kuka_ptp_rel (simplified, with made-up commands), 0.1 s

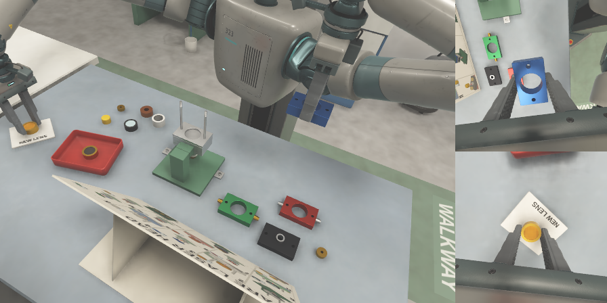R joints 111 40 -119 84 -72 77 -70, 684 -317 876, 0 0 -100, 96 29 0, 38. L joints 152 66 -99 136 -38 104 1, 281 315 1119, 0 0 -100, -96 -29 0, 55. Torso joints 578. Camera 791 497 1495, -54 -41 -73, -68 73 9

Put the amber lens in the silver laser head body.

R: PTP_REL {A1 0.14, A2 -0.02, A3 0.05, A4 -0.06, A5 0.10, A6 0.21, A7 -0.04}
R: GRIP(28.4)
L: GRIP(45.4)
